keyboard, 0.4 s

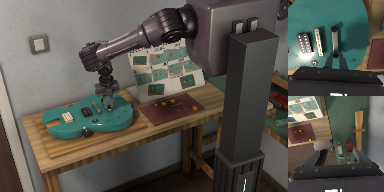R 487 636 1672, 0 100 0, 93 0 37, 110. L -205 945 1458, 0 100 0, 95 0 33, 18. Base. Camera 1045, -2 52 85, 100 3 0

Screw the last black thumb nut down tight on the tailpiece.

L> e6 x18
